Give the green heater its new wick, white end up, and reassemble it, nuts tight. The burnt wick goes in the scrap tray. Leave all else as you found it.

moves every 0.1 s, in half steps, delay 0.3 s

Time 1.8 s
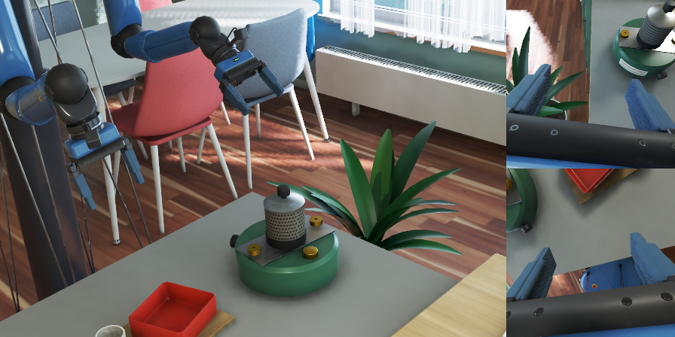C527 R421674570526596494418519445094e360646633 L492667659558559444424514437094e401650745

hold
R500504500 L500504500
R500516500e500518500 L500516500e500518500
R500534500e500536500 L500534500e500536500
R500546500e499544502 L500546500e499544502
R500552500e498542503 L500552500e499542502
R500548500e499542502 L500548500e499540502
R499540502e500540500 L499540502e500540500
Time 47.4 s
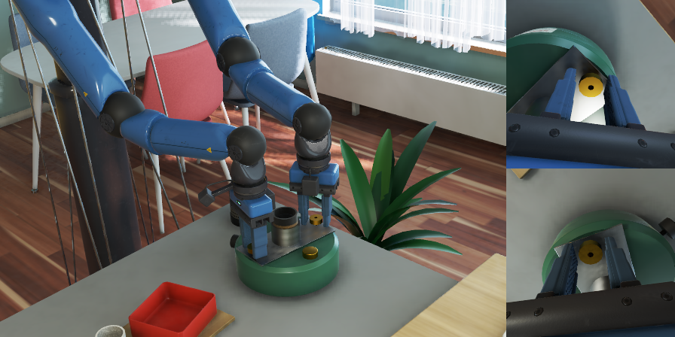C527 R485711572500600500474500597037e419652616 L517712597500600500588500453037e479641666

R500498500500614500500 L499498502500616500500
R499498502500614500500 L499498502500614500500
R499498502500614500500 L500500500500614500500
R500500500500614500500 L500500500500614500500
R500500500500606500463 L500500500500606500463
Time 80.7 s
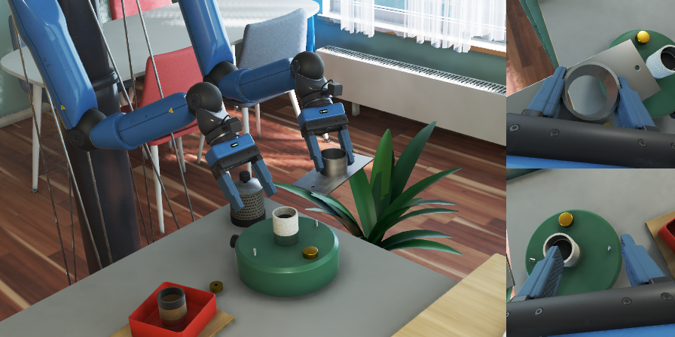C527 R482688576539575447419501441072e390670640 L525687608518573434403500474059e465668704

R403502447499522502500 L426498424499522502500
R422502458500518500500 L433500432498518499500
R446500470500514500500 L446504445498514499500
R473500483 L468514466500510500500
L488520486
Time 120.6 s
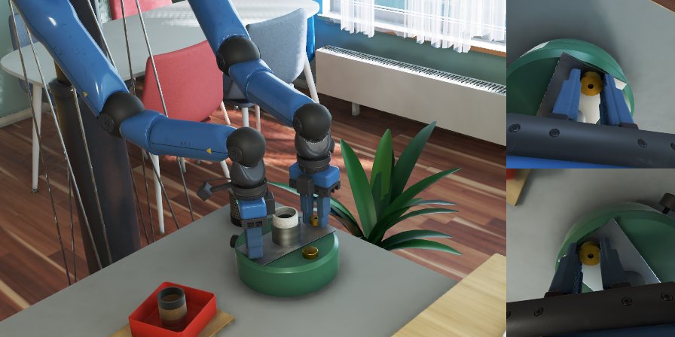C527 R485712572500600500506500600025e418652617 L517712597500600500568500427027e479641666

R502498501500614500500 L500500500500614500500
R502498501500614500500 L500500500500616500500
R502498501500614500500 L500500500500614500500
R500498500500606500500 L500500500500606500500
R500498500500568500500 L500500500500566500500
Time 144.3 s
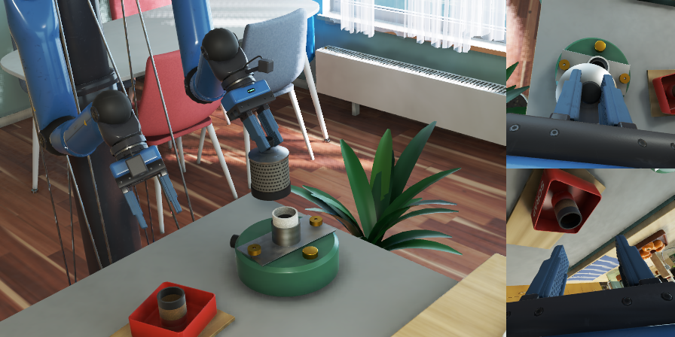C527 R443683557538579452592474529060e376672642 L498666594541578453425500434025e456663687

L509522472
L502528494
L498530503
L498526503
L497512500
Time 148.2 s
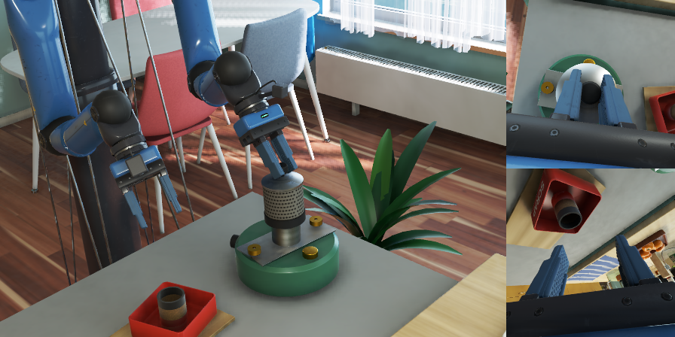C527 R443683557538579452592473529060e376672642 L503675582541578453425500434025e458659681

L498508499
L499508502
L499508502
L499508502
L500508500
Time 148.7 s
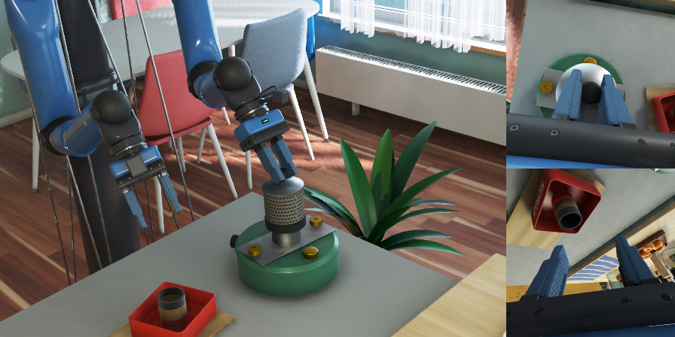C527 R443683557538579452592473529060e376672642 L503678582542578453425500434025e458660682

L500508500
L499508502
L499508502
L499508502
L499510502
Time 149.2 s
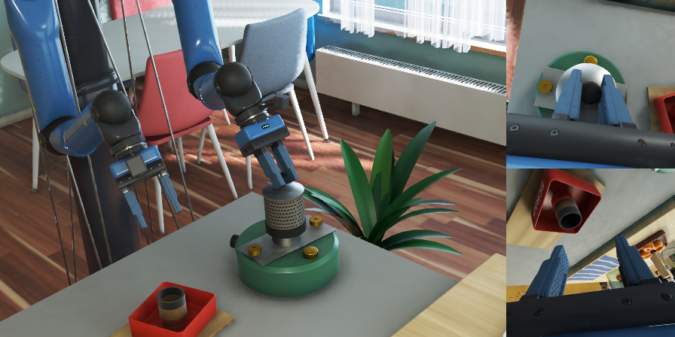C527 R443683557538579452592473529060e376672642 L503680582542578453425500434025e458660683

L499510502
L500508500
L500508500
L499508502
L499508502
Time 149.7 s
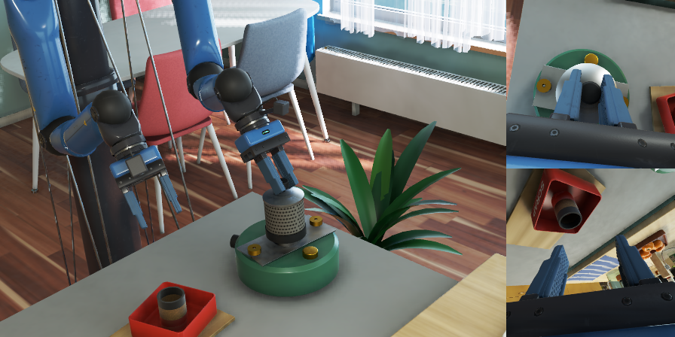C527 R443683557538579452592473529060e376672642 L503684582542578453425500434025e458661684

L499508502
hold
hold
hold
L500500500500500500531
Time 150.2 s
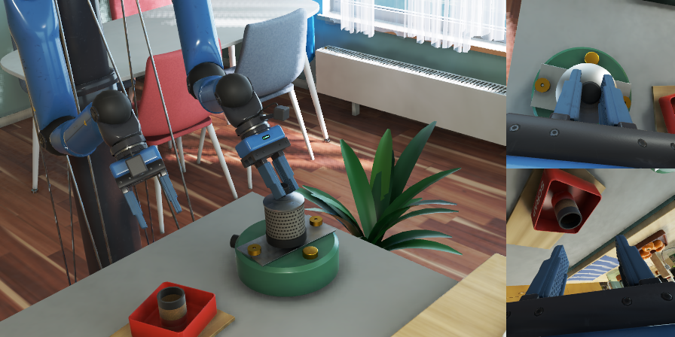C527 R443683557538579452592473529060e376672642 L503686582542578453425500434025e457661684

hold
hold
hold
hold
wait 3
L494488505
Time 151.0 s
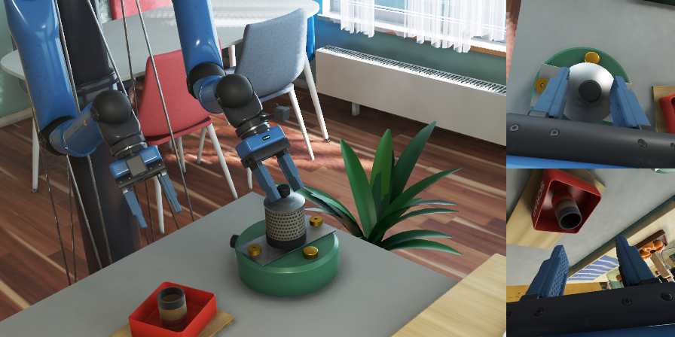C527 R443683557538579452592473529060e376672642 L503686582542578453425500434056e457661684

L487466515
L486448531
L489440551500496500500
L498450569500492500514
L514470585500490500500
L529486595500486500500
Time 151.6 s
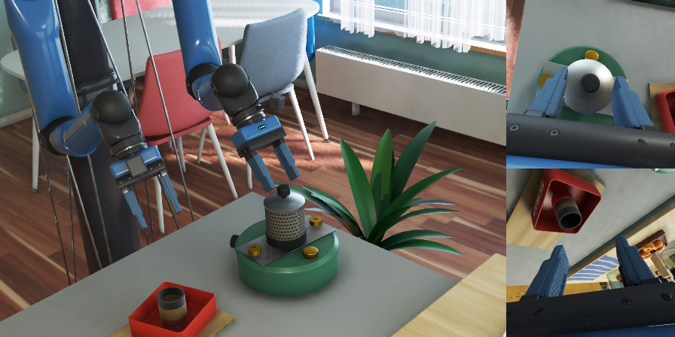C527 R443683557538579452592473529060e376672642 L500678587542578453425500433056e456663687

L532492598500486500500
L530494597503486500500
L530492594503486500500
L525492583500488500500
L519496564500490500500
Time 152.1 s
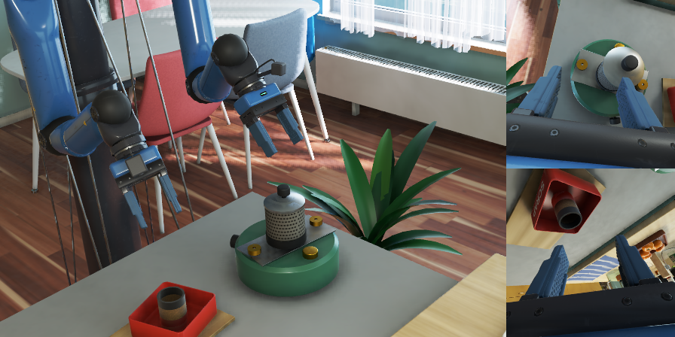C527 R443683557538579452592473529060e376672642 L505671611546577457433499426070e455669702

L514498539
L507500517501496498500
L502500504
hold
hold
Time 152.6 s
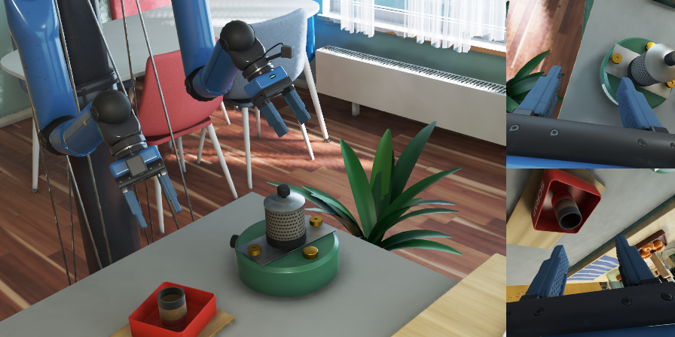C527 R443682558538579452592473529060e376672642 L510670628550577461439500421070e453671710

hold
hold
hold
hold
hold
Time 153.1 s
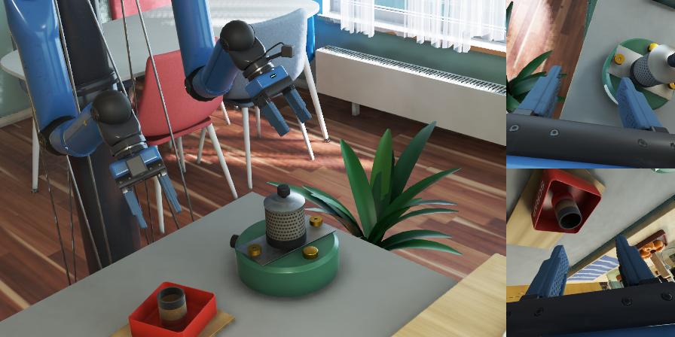C527 R443683557538579452592473529060e376672642 L510670628551577462440500420070e453671710

hold
hold
hold
hold
hold
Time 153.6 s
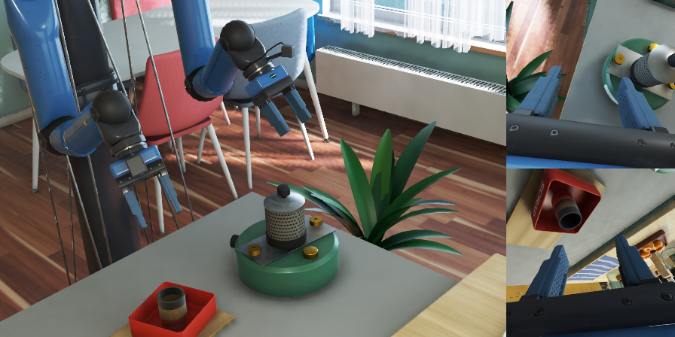C527 R443683557538579452592473529060e376672642 L510670628551577462440500420070e453671710

done
